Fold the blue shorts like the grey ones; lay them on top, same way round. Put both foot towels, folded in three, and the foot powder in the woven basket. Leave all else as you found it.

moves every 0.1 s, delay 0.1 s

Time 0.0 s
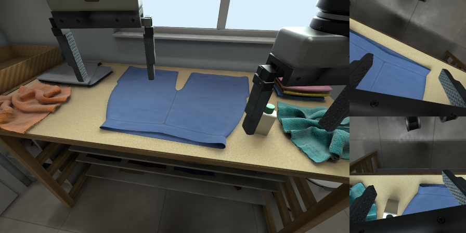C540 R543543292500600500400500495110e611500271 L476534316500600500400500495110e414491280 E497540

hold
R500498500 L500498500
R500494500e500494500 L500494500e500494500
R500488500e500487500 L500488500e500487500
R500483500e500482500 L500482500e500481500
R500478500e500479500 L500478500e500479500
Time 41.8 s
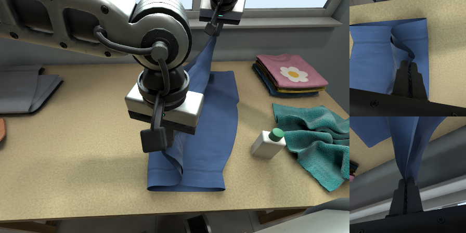C550 R538561389511581557403497523002e586507309 L499575292500600500405500531003e430504287 E486550

R516519496501496505500 L520510491500495500500
R517519497501496505500 L521511491500495500500
R517519497500497505500 L522511491500495500500
R516520497500497505500 L521512491500495499500
R514520497501497505500 L519512492500496499500
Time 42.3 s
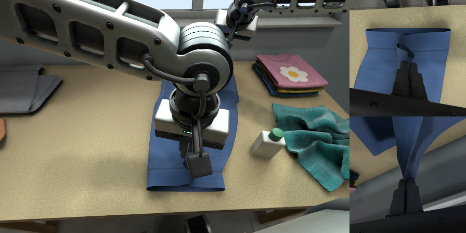C550 R547571387500581559402488517002e597514304 L510581287500600500402500522003e442506290 E486550

R512519497501497505500 L517512493500497500500
R510518497501497504500 L515512494500497500500
R509518497501497504500 L513512495500497500500
R508519498501497504500 L511512496
R508520498501497504500 L511513496500498500500
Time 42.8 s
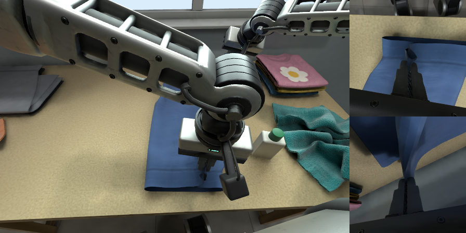C550 R553583386489579560403479510002e604520300 L519588284500600500401500516003e451509291 E486550

R507520498501498503500 L511513496500498500500
R506520498501498503500 L510513496500498500500
R506518498501498503500 L508512497500498499500
R505516498501498503500 L508511497500498499500
R504513499501498502500 L507509498
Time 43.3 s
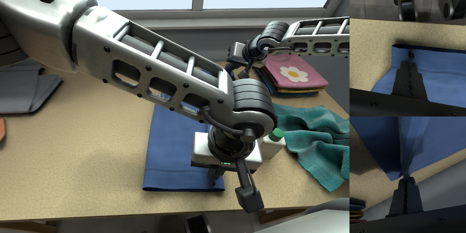C550 R556592385483578561404474506002e607525298 L524595282500600500401500513003e457513291 E486550

R503510499500499502500e501501499 L505507498500499500500
R502506499 L503504499
hold
hold
hold
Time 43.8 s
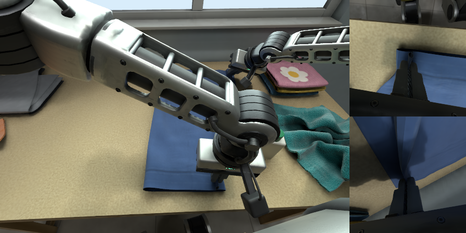C550 R557595384480577561404472505002e607525297 L526597282500600500401500511003e459514291 E486550

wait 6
R502500500500499500510 L501500500500500499510
R504499500500499500520 L503500500500500498519
R505499500 L505499500500500496500e498498500
R506499501500500500512 L505499500500500495512
R507498501 L505499500499500495500
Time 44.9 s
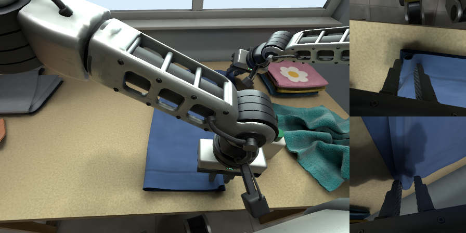C550 R559595384480577560404472504034e608525296 L527597282505600500401505511034e458514291 E486550

R507498500500501500511 L505499500499500496511
R507497500 L504499501500500497500
R506496500 L502498500500500498500
R505492500 L501494500
R505488499500499500503 L500489500500500499503
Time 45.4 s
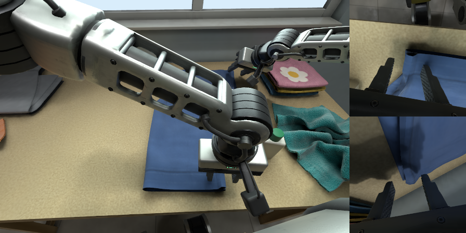C550 R562593384480577561404472505045e610525294 L529596282510599499401510511045e457515291 E486550

R505482497 L499483500
R505478496500500500500 L499478500
R503476495 L499477500
R503476495500500500503 L498478500500500501503
R501478492 L495480500500499501500
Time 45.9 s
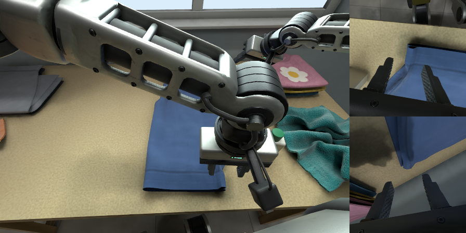C550 R565582382480577561404472504051e614523290 L528585282510599499401510511051e454509290 E486550

R500480489499500499500 L492481501
R499481485497499498500 L487483501499498500500
R499481481496499498500 L481483502500497501500
R498481476495499497500 L476483503500497501500
R498481473494498496503 L472483504500496501503
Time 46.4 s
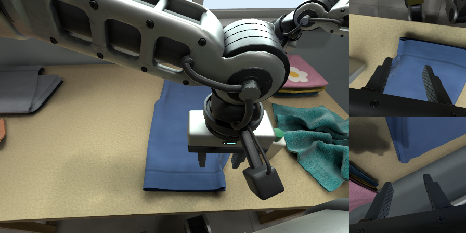C550 R564571373482581556403475504051e617522284 L520575283510600499401510507051e445504289 E486550

R498481470493498496500 L468483505500495502500
R498481468492498496500e504494491 L466483504499495502500e469488490
R498481465491498495500 L463484504499495502500
R498482464491497494500 L461484505500494502500
R498483464491497495500 L461485505500494503500
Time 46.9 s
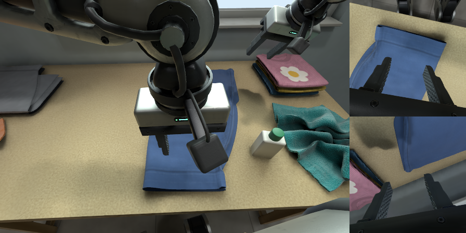C550 R563560355487589543401484503054e620520280 L501566285507600500400507497054e426499284 E486550

R498483464491497495503 L461485505500494503503
R497484464491498495500 L461486505500494502500
R497485465491498495500 L461487505500494502500e468496481
R498486468491498495500 L464488505499495503500e472496481
R498486470492498495500 L467489505499495502500e475499482
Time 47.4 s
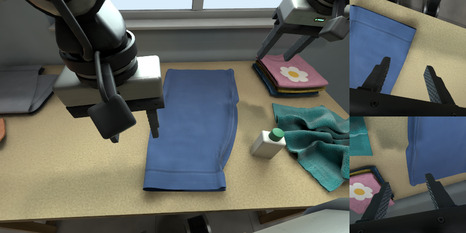C550 R562552337494596529400493500057e620518278 L481559288503600500401503487057e409497274 E486550

R498488472493498496500 L470490504500496502500e478500483
R498489476494498496503 L473491503500496502503
R499491480494498497500 L478492503500497502500
R499492485495499498500 L483494503500497501500
R499496492 L491496501
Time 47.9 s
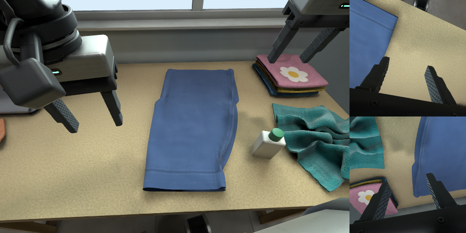C550 R561546325499598518400499497060e619515278 L468554290500600500402500480060e399498267 E486550

R500499497
hold
hold
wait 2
B497500496
B489500482
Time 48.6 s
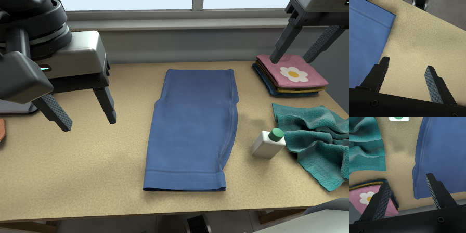C550 R561546324499598517400500497060e620515278 L467554290500600500402500480060e399498266 E486550

B479501464
L501499499 B469501449
B464502441
R501500499 B464502440
L500500500 B469502447
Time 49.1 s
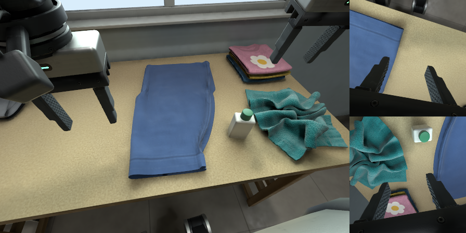C550 R561546324499598517400499497060e621515274 L467554290500600500402500480060e400498267 E486550

B477501462
R499500501 B489500481
hold
R498501502 L498501501
R499500501
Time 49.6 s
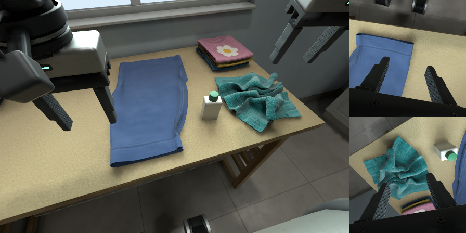C550 R561546324499598517400500497060e619515278 L467554290500600500402500480060e398498266 E486550

L500500499
hold
hold
hold
E504499
E521494
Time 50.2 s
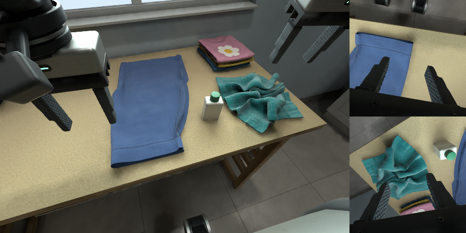C550 R561546324499598517400500498060e619515278 L467554290500600500402500480060e398498267 E486550

E544488
E558484
E550486
hold
hold
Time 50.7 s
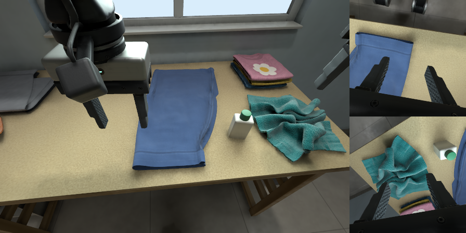C547 R581547307503598517402500520060e627516249 L481555295500600500400500503060e409499288 E499546

hold
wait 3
R499500500
R495502499499503501500 L500501500500496499500
R490503498498505502500 L499503500499493499500
R486504498498507503500 L499504501498491499500
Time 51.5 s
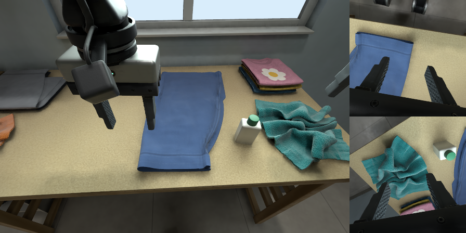C546 R580548305503599515403499525060e627515248 L482556296501600500400501499060e410499289 E500546

R483504498498508503497 L499504501498489498497
R481505497497509503500 L499504501499487498500
R479505497497510504500 L498504501498486498500
R478505497496511504500 L498504501498485498500
R476505496496512504500 L499505501498484498500
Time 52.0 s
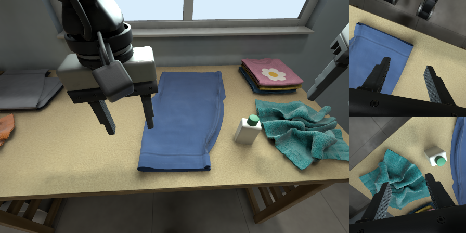C546 R571550304499599511409495540057e625512254 L482558296505600497403504478057e407501288 E500546

R475506496496512504500 L499505502498483498500
R474506496496512505500e492489511 L499505502498482497500e494500495
R473506497496513505500 L498505502497482497500e493500495
R473506496496514505497 L498506501497482497497e492501495
R473508496496513505500 L498506502498482497497
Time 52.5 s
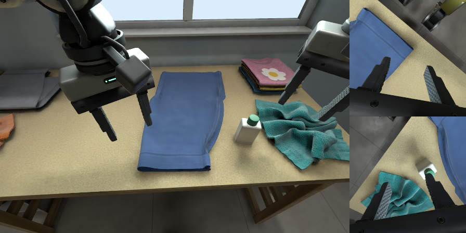C546 R555554302492600504423492563054e620506261 L481561297511599495417506445054e404502286 E500546

R473508497496513505500 L499506502498482498500
R473507497496514505500 L499506502498482498500
R474508497496514505500 L499507502498482497500
R475508497497513505500 L499507501498483497500
R476509497497513505500 L499508501498483497500
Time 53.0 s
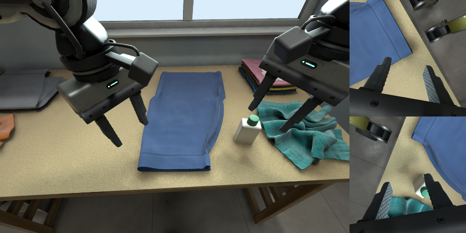C546 R543558301485599500440491579054e614503268 L480564298517598496438507422054e400503284 E500546

R477509498497513505500 L499508502498484497500
R478509498497512505500e491495509 L499508502498485497500
R481510498498511504500 L499509501499486498500
R483510498498511503500 L500509501499487498500
R485511499499510503500 L501509501499489498500
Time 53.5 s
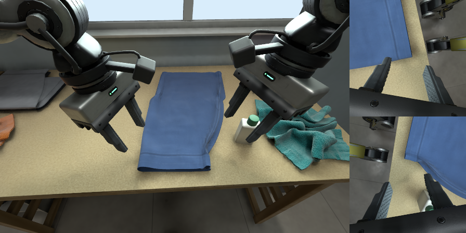C546 R531563300477597499460491591054e610501274 L480568299523597498463507408054e398506283 E500546

R487511500499510503497 L500509501499491498497e497501498
R490513500499509502500 L500511501500492498500e498501498
R491515500500509502500 L501512501501492498500
R492519500500508502500 L502515500500492498500
R492522500500508502500 L502518500500493498500
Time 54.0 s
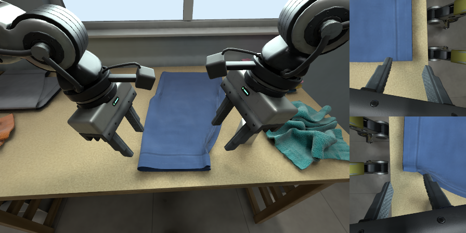C546 R525570299473596502477491597051e607502278 L480574299526596502479508403051e397507283 E500546

R493525501500508502500e493503509 L502521501500493498500
R493526500500508502500e492503510 L503522500500493498497
R494526500500508502497e493506511 L503521500501494498500
R494526500500507502500e492508511 L503520501501495498500
R495524500500506502500e492508510 L503520501500495499500
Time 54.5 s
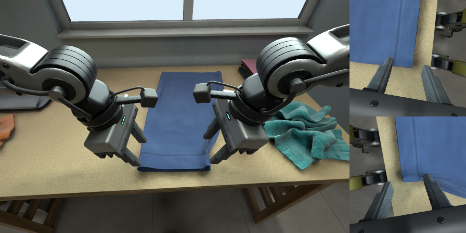C546 R521585300470595507493491599048e602505283 L482587300530595506492509401048e397512286 E500546

R495521500500506501500 L503518500500495499500
R496517500500505501500 L502514500500496499500
R497514500500504501500 L501511500500497499500
hold
R500502500
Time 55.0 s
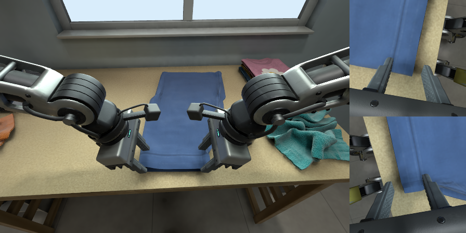C546 R519593300469595509501491600048e600509287 L483593300531595508499508400048e399515288 E500546

L500500500
hold
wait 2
R500503501 L500503500
R500507501 L499507501
R501510500 L499510501
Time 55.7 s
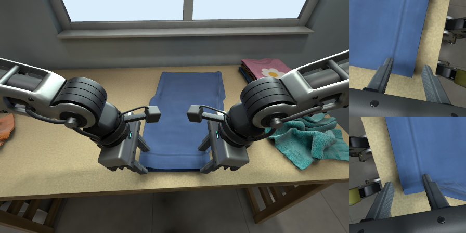C546 R519595300469595509501491600048e600509288 L483595300531595508499508400048e399516288 E500546

R501511500 L499511500
R500511500 L499510500
R500510501e500510503 L499510500
R500508500e503512502 L500508501
R500506500e504511501 L500506500
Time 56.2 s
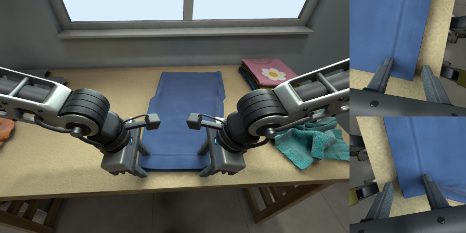C546 R519600300469595509501491600048e600514289 L482600300531595508499508400048e399519289 E500546

R500504500 L500504500
R500504500 L500504500
hold
L500503500500500500500
hold
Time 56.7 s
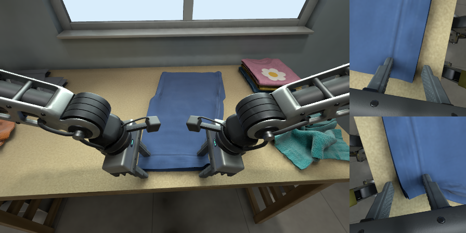C546 R519601300469595510501490600048e600516290 L482601300531595509499509400048e399520290 E500546

hold
R500502500500500500494 L500502501500500500495
R500502501501500500489 L500502502501500500490
R500502502501500500500 L500503502502500500500
R501502502502500500494 L500502502502500500492e502498501
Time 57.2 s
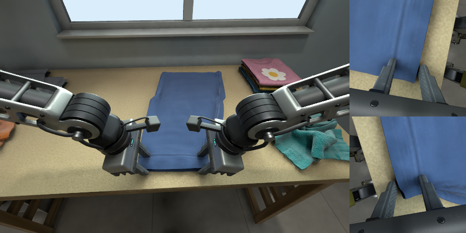C546 R519601301469594511501488599037e600516290 L482601301531594511499512401038e399520290 E500546

R501502503502500500500 L500503503502500500500
R501502503502500500494 L500502503502500500496
R500502504502500499500 L500502504503500500500
R500502503502500499495 L499502503503500500495
R500502504503500500500 L499503504
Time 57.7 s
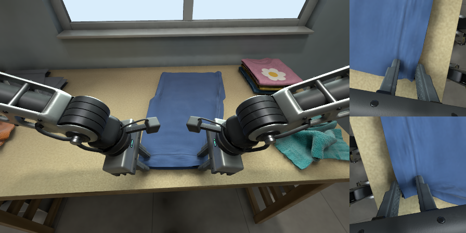C546 R519601303469594516501484599022e600516290 L482601303532594516499517402022e399520290 E500546

R501502503503500500494 L499502503502500501495
R501502503502500500500 L499502504503500501500
R501502503502501500495 L499503503502500500495
R501502504502501499500 L499502504502499500500
R501503503502500499495 L499502504502499501497
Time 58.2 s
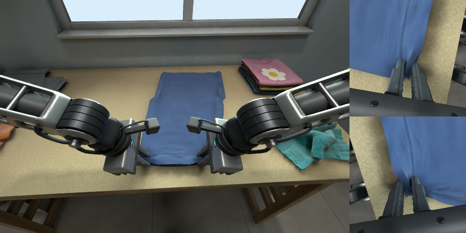C546 R519601304469593521501479598014e600517290 L482601304532593520499521402013e399520290 E500546

R502502504502500499500 L499502504502500501500
R502502503501500499497 L499502504502500501496
R502502504501501499500
L499502503
R502503502
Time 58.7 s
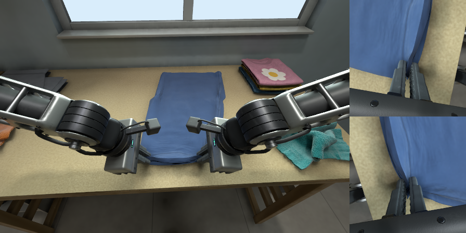C546 R519600305469592523501476597008e600517290 L483600305531592522499524403008e400520290 E500546

hold
R502503501500500499497 L499502502500500500497
hold
R502503501 L498503502
L498503502500499501500
hold
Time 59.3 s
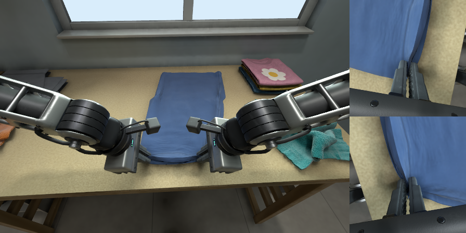C546 R519600305469592523501476597007e600517290 L483600305532592522498524403006e399520290 E500546

hold
hold
R501497501 L497498502
R500491502499500499500 L497492502499499501500
R499486503 L496486503498499501490
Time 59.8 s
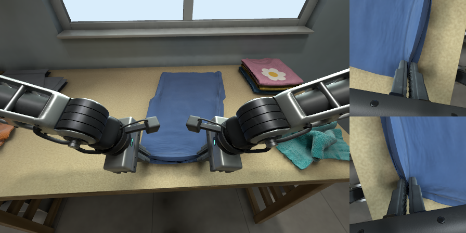C546 R519598305469592523501477597006e600516289 L482598305531592522499523403005e399519289 E500546

R498482503498499500490 L496481502
R497479502498499500500e499483496 L495479502499499500500e495484491
R496478502498499500500e497483496 L495479502498499500500
R494477503498499500500e495486497 L493478502498499500500
R492477503498499500500e495487498 L491476502498498501500
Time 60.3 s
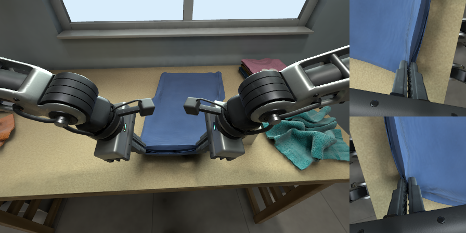C546 R516586307468593519499480598005e600508287 L479587306531593519501520402004e396512284 E500546

R489475503498498500500 L488474502498498501500
R487473504498498499500 L486473502498498500500
R485472504498498499500 L485473502497499500500
R484472504498498500500 L484473502497499500500
R485474504498499500500 L484474502498498500500
